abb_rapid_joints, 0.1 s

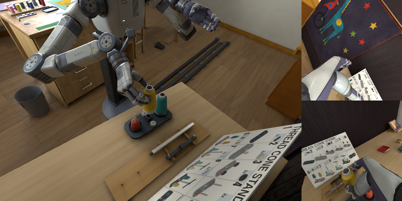R joints 20 62 -14 128 24 -78 118, 568 -351 195, 68 36 -64, 47 -88 0, 37, tips 14 19 124, 24 70 126, 6 71 125, -10 43 56, -22 42 51. L joints 46 20 -40 134 2 -85 140, 544 23 348, 62 -78 -2, -76 -61 22, 96, tips 15 12 123, 21 -106 124, 4 -106 125, -13 -107 122, -28 -104 102. Torso joints 661. Base. Camera 837 -660 601, -44 53 -73, 76 65 2
T_ROB_R: MoveAbsJ [20.4,61.8,-14.2,127.5,24.0,-77.7,118.1], vmax, fine, tool0;
T_ROB_R: g_MoveTo 37.1;
T_ROB_R: Set_thumb [14.4,18.6,124.3];
T_ROB_R: Set_index [23.7,70.1,125.6];
T_ROB_R: Set_middle [5.8,71.3,125.2];
T_ROB_R: Set_ring [-10.2,43.5,56.2];
T_ROB_R: Set_little [-21.9,41.7,50.7];
T_ROB_L: MoveAbsJ [46.2,19.9,-40.1,134.1,2.1,-85.2,139.7], vmax, fine, tool0;
T_ROB_L: g_MoveTo 96.0;
T_ROB_L: Set_thumb [15.0,12.0,123.1];
T_ROB_L: Set_index [21.1,-105.6,124.2];
T_ROB_L: Set_middle [4.0,-106.2,125.3];
T_ROB_L: Set_ring [-12.6,-106.9,121.5];
T_ROB_L: Set_little [-28.2,-104.4,102.2];
Set_torso [661.2];
Set_base [0.0,0.0,0.0];

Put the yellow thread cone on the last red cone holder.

T_ROB_R: MoveAbsJ [3.9,71.4,-3.2,129.2,26.6,-68.5,123.3], vmax, fine, tool0;
T_ROB_R: g_MoveTo 22.4;
T_ROB_R: Set_thumb [16.4,39.4,120.1];
T_ROB_R: Set_index [22.5,59.5,123.3];
T_ROB_R: Set_middle [5.5,61.7,122.0];
T_ROB_R: Set_ring [-10.4,43.7,56.1];
T_ROB_R: Set_little [-21.4,41.7,50.6];
T_ROB_L: MoveAbsJ [46.3,19.9,-40.0,134.0,2.2,-85.3,139.7], vmax, fine, tool0;
Set_torso [660.3];
